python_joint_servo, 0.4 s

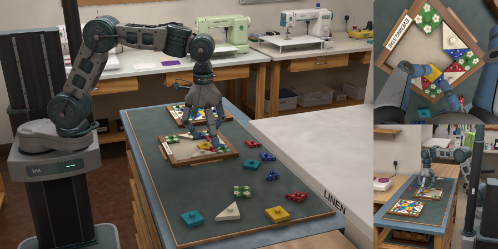R joints -48 -18 23 82 0 75 -22, 341 509 65, 0 0 -100, 4 100 0, 29, tips 0 -24 157, 124 0 138, 0 24 158, -124 0 138. Torso joints 499. Base. Camera 1373 184 547, -89 23 -39, 27 96 -4
arm.servo_j([-0.840, -0.318, 0.401, 1.436, 0.007, 1.304, -0.380])
arm.gripper.move(0.029)
arm.move_thumb(0.000, -0.024, 0.157)
arm.move_index(0.124, 0.000, 0.138)
arm.move_middle(0.000, 0.024, 0.158)
arm.move_ring(-0.124, 0.000, 0.138)
torso.move(0.499)
base.move(0.000, 0.000, 0.000)

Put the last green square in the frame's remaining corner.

arm.servo_j([-0.945, -0.347, 0.296, 1.552, 0.011, 1.292, -0.039])
arm.gripper.move(0.031)
arm.move_thumb(0.000, -0.025, 0.157)
arm.move_index(0.123, 0.000, 0.138)
arm.move_ring(-0.125, 0.000, 0.138)
